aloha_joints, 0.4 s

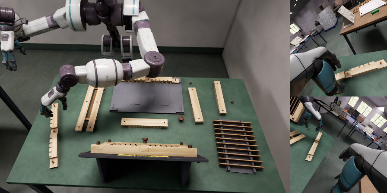R joints 31 69 37 134 77 -100 30, 503 -458 279, 1 0 -100, 100 0 1, 119, tips 21 -14 152, 30 130 154, 6 130 155. L joints 115 20 -77 89 78 -63 10, 781 -165 175, 1 -1 -100, -52 86 -2, 53, tips 21 -21 153, 33 -95 155, 9 -95 154. Torso joints 380. Base. Camera 1401 344 1055, -64 -4 -76, -5 100 0
[2.012, 0.341, -1.344, 1.555, 1.354, -1.107, 0.181, 0.45, 0.021, -0.021, 0.153, 0.033, -0.095, 0.155, 0.009, -0.095, 0.154, 0.544, 1.209, 0.652, 2.336, 1.338, -1.741, 0.522, 1.00, 0.021, -0.014, 0.152, 0.030, 0.130, 0.154, 0.006, 0.130, 0.155, 0.380, 0.000, 0.000, 0.000]

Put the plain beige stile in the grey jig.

[1.919, 0.190, -1.358, 1.284, 1.449, -1.008, -0.187, 0.45, 0.021, -0.021, 0.153, 0.033, -0.095, 0.154, 0.009, -0.095, 0.154, 0.542, 1.214, 0.653, 2.333, 1.341, -1.745, 0.522, 1.00, 0.021, -0.013, 0.152, 0.030, 0.130, 0.154, 0.006, 0.130, 0.155, 0.380, 0.000, 0.000, 0.000]
